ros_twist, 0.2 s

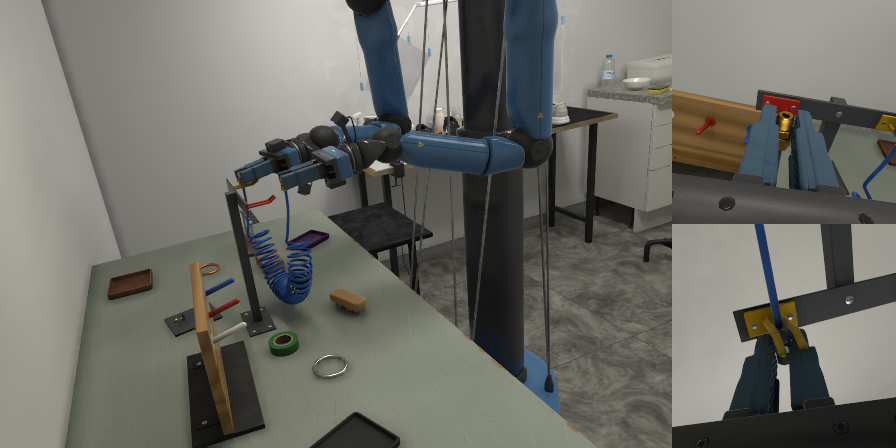R 547 -185 320, 99 -8 -10, 8 100 0, 15. L 545 -22 332, 93 -36 -11, -36 -93 0, 15. Base. Camera 1110 823 622, -58 -73 -36, -74 66 -13

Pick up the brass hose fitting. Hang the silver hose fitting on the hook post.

right_twist: {linear: {x: -0.004, y: -0.001, z: -0.002}, angular: {x: -0.01, y: 0.02, z: 0.00}}
right_gripper: {position: 0.046}
left_twist: {linear: {x: 0.000, y: 0.000, z: 0.000}, angular: {x: 0.00, y: 0.00, z: 0.00}}
left_gripper: {position: 0.001}
cmd_vel: {linear: {x: 0.000, y: 0.000}, angular: {z: 0.00}}
